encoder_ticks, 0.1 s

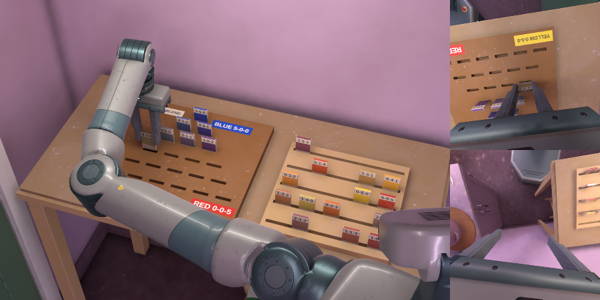R joints 103 11 -85 70 -81 102 -120, 681 -21 241, 0 0 -100, 0 100 0, 128. L joints -42 81 57 76 79 -101 -6, 353 828 85, 0 1 -100, -29 96 1, 37. Torso joints 633. Base. Camera -500 -86 1316, 54 43 -72, 59 -81 -3
3221,2177,1086,2841,1131,3206,683,128,1565,2968,2691,2910,2948,898,1984,37,633,0,0,2048

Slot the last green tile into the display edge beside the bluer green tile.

3221,2177,1086,2841,1131,3206,683,128,1562,2962,2685,2921,2941,908,1993,28,633,0,0,2048
